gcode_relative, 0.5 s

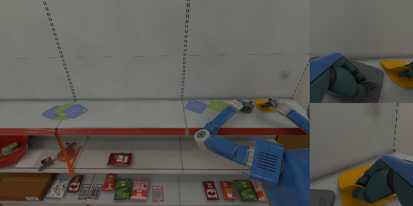R 709 -48 1074, 58 47 -67, 70 -71 11, 2, tips 14 36 125, 20 49 125, 4 57 124. L 666 89 1075, 20 -72 -66, -98 -17 -11, 0, tips 14 -38 125, 21 -50 126, 4 -57 124. Base. Camera -522 611 1889, 82 11 -56, 12 -99 -3

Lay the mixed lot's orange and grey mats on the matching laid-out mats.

T1 G91 G1 X-4.0 Y3.8 Z0.4 A0.0 B0.0 C0.0 S55.1
T1 M100 (thumb) -0.5 -42.4 3.7
T1 M100 (index) 1.5 43.4 5.1
T1 M100 (middle) 0.1 24.9 0.9
T2 G91 G1 X-5.3 Y-1.6 Z-0.2 A0.0 B0.0 C0.0 S54.4
T2 M100 (thumb) -1.0 43.8 4.2
T2 M100 (index) 1.5 -44.2 4.4
T2 M100 (middle) 0.3 -25.8 1.8
